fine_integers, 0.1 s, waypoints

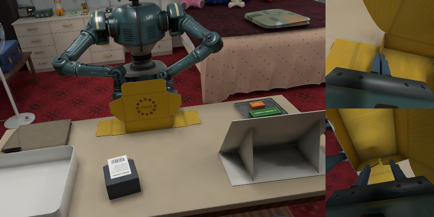R 422 -130 881, 8 0 -100, 100 -3 8, 55. L 448 92 846, 71 -2 -71, -3 -100 0, 3. Base. Camera 1644 -45 1593, -86 8 -51, 13 99 -8
42166,-13014,88095,22153,21400,868,5544,44791,9229,84630,28933,-499,11978,273,0,0,0

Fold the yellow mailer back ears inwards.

42290,-13304,86699,22414,21852,-79,5569,44848,9404,83152,29246,-517,11180,1373,30,35,3
